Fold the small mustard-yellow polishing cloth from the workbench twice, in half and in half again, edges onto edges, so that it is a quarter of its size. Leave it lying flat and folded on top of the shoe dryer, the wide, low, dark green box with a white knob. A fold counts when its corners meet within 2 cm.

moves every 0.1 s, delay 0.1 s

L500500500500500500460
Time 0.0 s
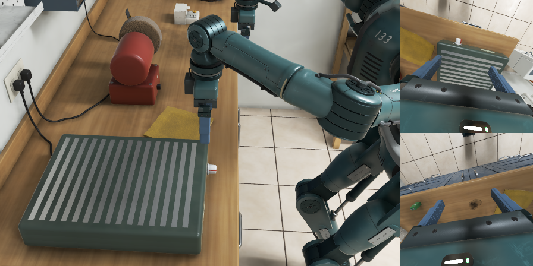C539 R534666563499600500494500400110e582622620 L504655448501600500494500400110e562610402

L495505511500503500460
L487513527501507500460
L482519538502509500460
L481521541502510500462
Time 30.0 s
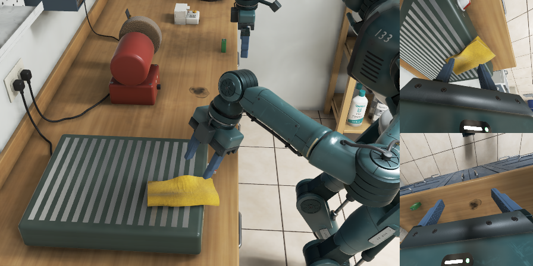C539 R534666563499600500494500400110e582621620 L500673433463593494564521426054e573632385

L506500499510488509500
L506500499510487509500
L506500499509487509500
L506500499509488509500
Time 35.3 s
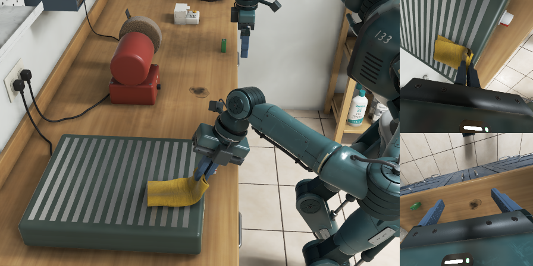C539 R534666563499600500494500400110e582622620 L500679430463593497593537507005e578636382

L494494500501500481500
L491496500501500481500
L489498499501500481500
L487500499501500481500
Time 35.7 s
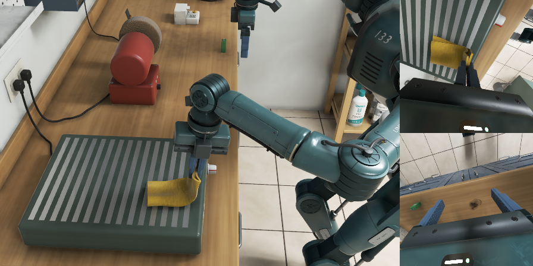C539 R534666563499600500494500400110e582622620 L497676430490600500599510507005e567634390

L486500499501500481500
L487500499501500482500
L488500498501500484500
L492499498500499489500
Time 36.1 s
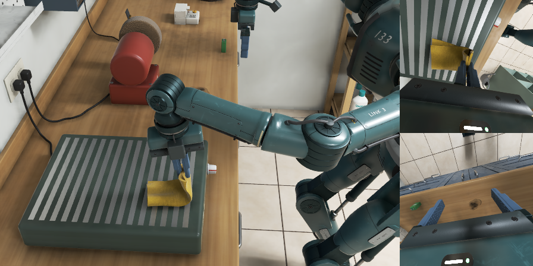C539 R534666563499600500494500400110e582622620 L491676430520598502598480507005e552631411

hold
hold
hold
hold
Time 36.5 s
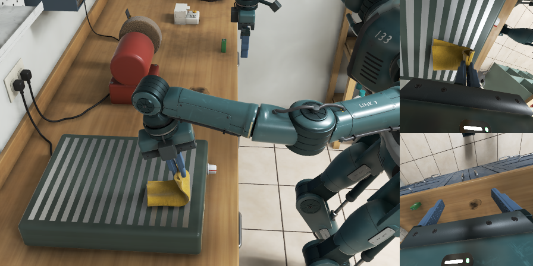C539 R534666563499600500494500400110e582622620 L490676429524597502597476507005e550630415

L500501500500500499500
L497501499500500500500
L489503497500500504500
L480506495500500507500
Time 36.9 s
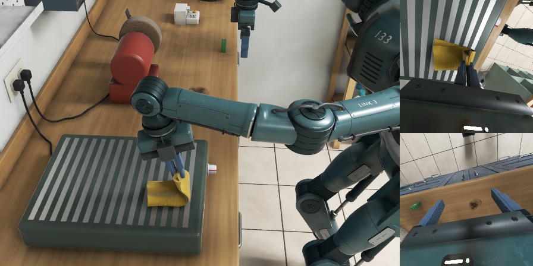C539 R534666563499600500494500400110e582622620 L489676429523597502597477508005e550630416

L477507494499500508500
L477507495499500508500
L479508496499500508500
L481509496499500507500
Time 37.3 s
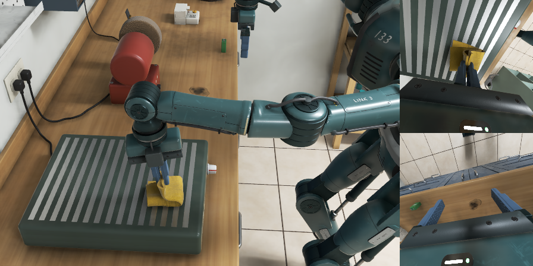C539 R534666563499600500494500400110e582622620 L478680427510599501599489508005e548630423

L486509497
L490509499e492499538
L495507500e494498535
Le498499517
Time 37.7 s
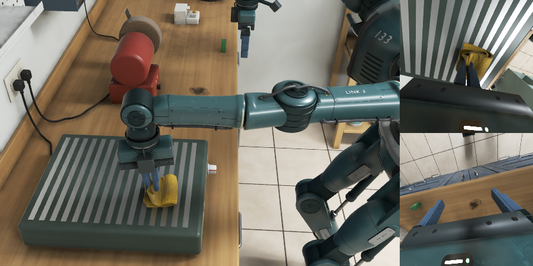C539 R534666563499600500494500400110e582622620 L475683426508600501599492508005e545630432

L498503499
hold
hold
L498504500
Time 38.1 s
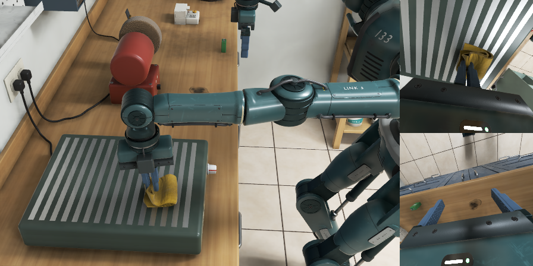C539 R534666563499600500494500400110e582622620 L475683426507600500599493508005e545630436

L498505501e501504492
L498505503e501504489
L498505505e501503492
L498505505
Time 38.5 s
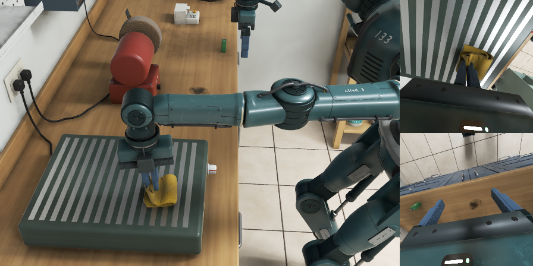C539 R534666563499600500494500400110e582622620 L474683427507600500599493508005e545630434

hold
hold
hold
L498502500501500501519
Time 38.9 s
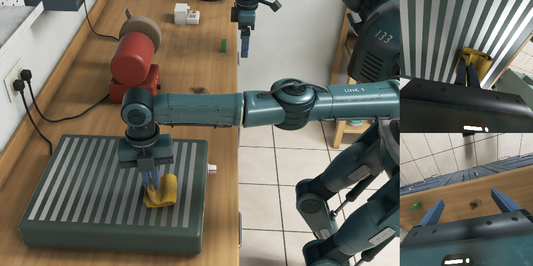C539 R534666563499600500494500400110e582622620 L474684428507600500599493508005e545630434

L498500500
L498495499
L498487500500500501500
L498483501500500502500e503493490
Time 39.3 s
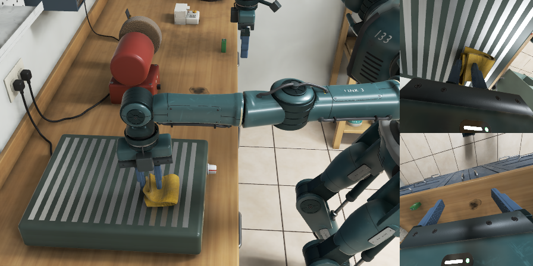C539 R534666563499600500494500400110e582622620 L474682428507600501600493507024e545630434

L499483499500500503540
L501483498500500504540
L504480500499500506537
L507477501499500509500
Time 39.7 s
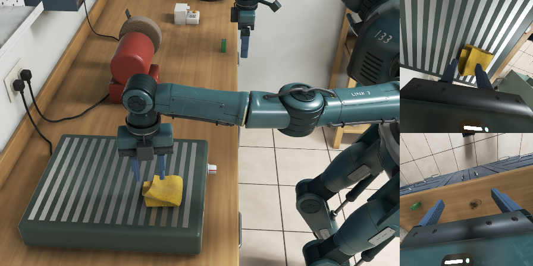C539 R534666563499600500494500400110e582622620 L474673428500600500600500507051e548627421

L510474501499500512500
L512472501500500514500
L513470502500500514500
L510476502500500511500
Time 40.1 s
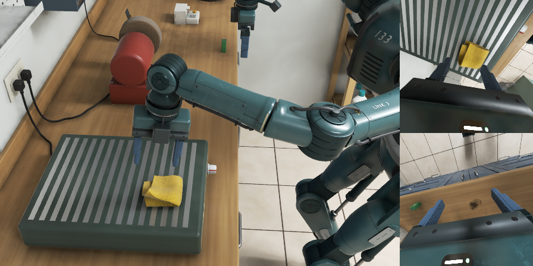C539 R534666563499600500494500400110e582622620 L479661428480598498598520508070e558625402

L505489502
hold
hold
L500500500
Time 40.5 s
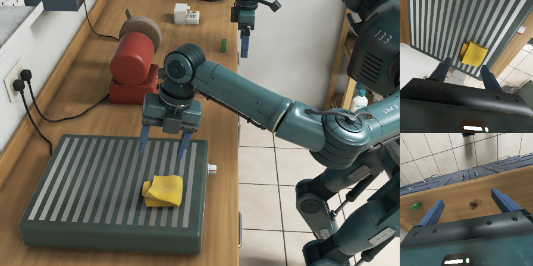C539 R534666563499600500494500400110e582622620 L480659428476597498597524508070e560624400

L499506501500502496468
L496517504500504490500
L494526507500506485500
L494528508500506484500
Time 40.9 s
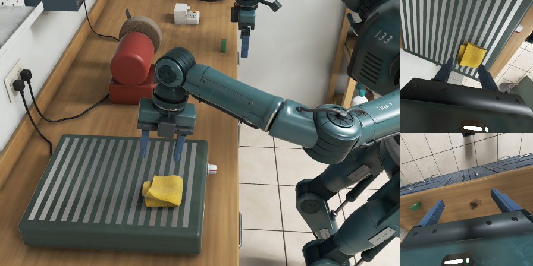C539 R534666563499600500494500400110e582622620 L479663429485599499599515504054e557625403

L496528507500505485500
L497528506500505488500
L497529503500503493500
L498528500499501497500
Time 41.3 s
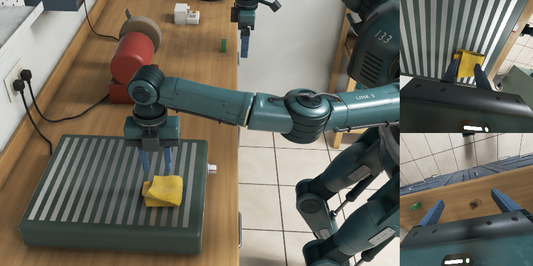C539 R534666563499600500494500400110e582622620 L477675432506600500600494496038e549627420

L500523499
L500516500
L500509500
L500504500
